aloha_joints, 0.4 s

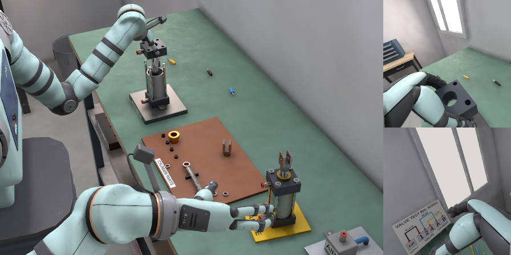R joints -26 77 43 129 70 -52 124, 411 -418 491, 72 57 -39, 63 -77 4, 81, tips 13 -10 103, 18 89 104, 3 90 105. L joints 21 13 28 104 12 -117 113, 444 511 226, 42 6 -91, 16 -99 1, 59, tips 13 -5 105, 18 -76 105, 4 -77 105. Torso joints 427. Base. Camera 219 -938 1066, 18 76 -62, 97 -25 -3
[0.372, 0.223, 0.484, 1.821, 0.209, -2.044, 1.974, 0.73, 0.013, -0.005, 0.105, 0.018, -0.076, 0.105, 0.004, -0.077, 0.105, -0.450, 1.347, 0.743, 2.258, 1.216, -0.905, 2.163, 1.00, 0.013, -0.010, 0.103, 0.018, 0.089, 0.104, 0.003, 0.090, 0.105, 0.427, 0.000, 0.000, 0.000]

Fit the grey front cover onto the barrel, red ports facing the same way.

[0.352, 0.222, 0.475, 1.807, 0.198, -2.010, 1.978, 0.55, 0.016, -0.041, 0.097, 0.017, -0.052, 0.103, 0.003, -0.064, 0.103, -0.451, 1.346, 0.743, 2.258, 1.217, -0.904, 2.162, 1.00, 0.013, -0.010, 0.103, 0.018, 0.089, 0.104, 0.003, 0.090, 0.105, 0.427, 0.000, 0.000, 0.000]
